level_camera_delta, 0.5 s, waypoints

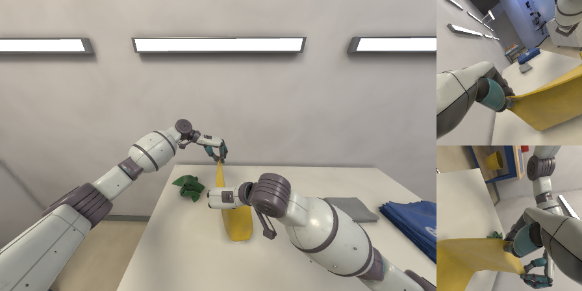R 13 460 393, -1 71 71, -100 0 -2, 0, tips 22 48 153, 30 65 156, 6 60 153. L 16 449 632, 37 93 1, -93 37 -1, 0, tips 21 -46 154, 30 -63 155, 6 -60 154. Base. Head 0 30. Camera 1524, 0 50 87, 100 0 0

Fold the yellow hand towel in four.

R448551500500500500500t504537482i498472486m501492495 L448550502500500500500t505461482i497527488m501511494 B500500500 E500501
